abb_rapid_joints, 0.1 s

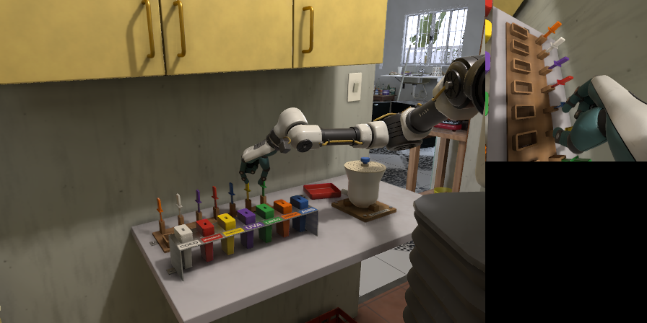R joints -4 61 109 32 -60 26, 458 -511 146, 6 -23 -97, 99 -11 8, 14, tips 15 26 124, 16 68 125, 7 43 75, -10 40 66, -21 39 60. Torso joints 386. Base. Camera 465 527 517, 2 -96 -28, -100 -1 -3
MoveAbsJ [-4.3,61.5,108.6,32.0,-60.2,25.7], vmax, fine, tool0;
g_MoveTo 14.5;
Set_thumb [15.2,26.0,124.0];
Set_index [15.7,67.6,124.9];
Set_middle [6.5,43.3,74.7];
Set_ring [-10.0,40.2,66.2];
Set_little [-21.3,39.1,59.9];
Set_torso [385.6];
Set_base [0.0,0.0,0.0];

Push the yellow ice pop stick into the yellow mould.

MoveAbsJ [-6.8,67.9,104.4,42.1,-49.8,14.7], vmax, fine, tool0;
g_MoveTo 15.0;
Set_thumb [15.2,25.2,124.1];
Set_index [15.5,68.4,124.9];
Set_middle [6.4,43.2,74.0];
Set_ring [-9.9,40.2,66.6];
Set_little [-21.0,39.1,59.5];
Set_base [0.1,0.0,0.0];
